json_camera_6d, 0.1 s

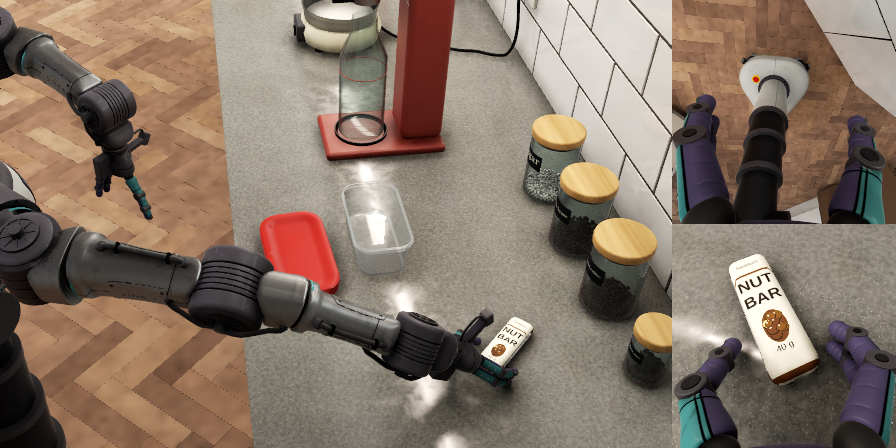R 205 177 1155, 66 21 72, 52 56 -64, 58, tips 0 -35 96, 8 34 97, -8 34 97. L -324 -35 1345, -1 76 65, 80 39 -44, 83, tips 0 50 96, 8 -49 97, -8 -49 97. Camera 1813, 1 -76 -65
{"right": {"position": [0.205, 0.177, 1.155], "rotation": [0.539, -0.799, -0.267, 0.517, 0.564, -0.644], "gripper": 0.058, "thumb": [0.000, -0.035, 0.096], "index": [0.008, 0.034, 0.097], "middle": [-0.008, 0.034, 0.097]}, "left": {"position": [-0.324, -0.035, 1.345], "rotation": [0.593, -0.517, 0.617, 0.805, 0.393, -0.444], "gripper": 0.083, "thumb": [0.000, 0.050, 0.096], "index": [0.008, -0.049, 0.097], "middle": [-0.008, -0.049, 0.097]}}

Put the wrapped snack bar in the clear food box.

{"right": {"position": [0.205, 0.177, 1.155], "rotation": [0.539, -0.799, -0.267, 0.517, 0.564, -0.643], "gripper": 0.050, "thumb": [0.000, -0.030, 0.096], "index": [0.008, 0.029, 0.097], "middle": [-0.008, 0.029, 0.097]}, "left": {"position": [-0.324, -0.035, 1.345], "rotation": [0.593, -0.517, 0.617, 0.805, 0.393, -0.445], "gripper": 0.083, "thumb": [0.000, 0.050, 0.096], "index": [0.008, -0.049, 0.097], "middle": [-0.008, -0.049, 0.097]}}
